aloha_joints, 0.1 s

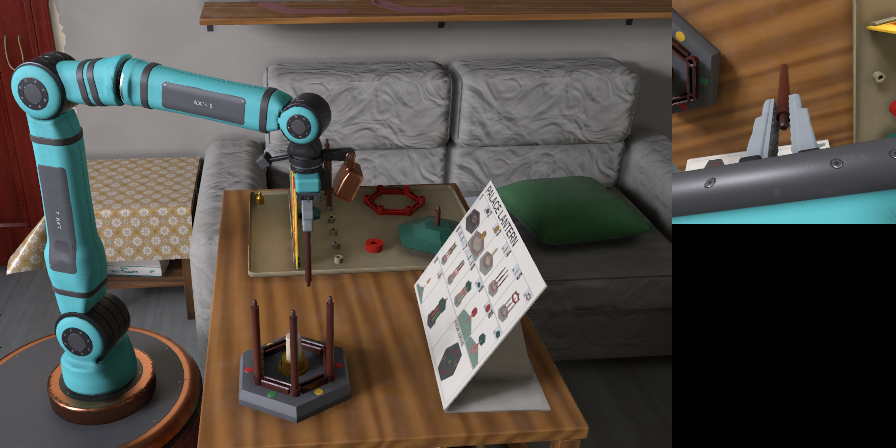R joints 3 -5 102 1 83 -20, 604 -28 212, 0 1 -100, -29 96 1, 12. Base. Camera 944 -1379 931, -18 87 -46, 98 21 0
[0.056, -0.090, 1.778, 0.009, 1.450, -0.349, 0.11, 0.000, 0.000, 0.000]

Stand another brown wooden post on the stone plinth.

[0.173, -0.093, 1.775, 0.000, 1.455, -0.466, 0.00, 0.000, 0.000, 0.000]
